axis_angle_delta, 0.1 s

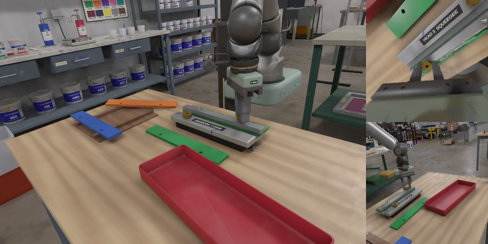R 213 -465 68, 0 0 -100, -82 57 0, 26. Base. Camera 512 -961 341, -66 61 -44, 71 70 -9

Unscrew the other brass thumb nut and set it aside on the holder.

position: 0.0 0.0 0.2; rotation: 0.00 0.00 1.00 28.6; gripper: 0.0
base: 0.0 0.0 0.0
